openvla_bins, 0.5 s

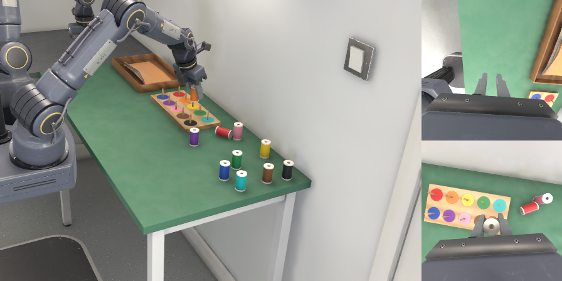R -49 -159 1786, 21 70 68, 68 39 -62, 28. L -457 -313 1935, -6 88 48, 88 -18 44, 20. Base. Camera 1617, 6 -87 -48

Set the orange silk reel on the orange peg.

114 98 184 130 106 116 53 128 128 128 128 128 128 46 128 128 128
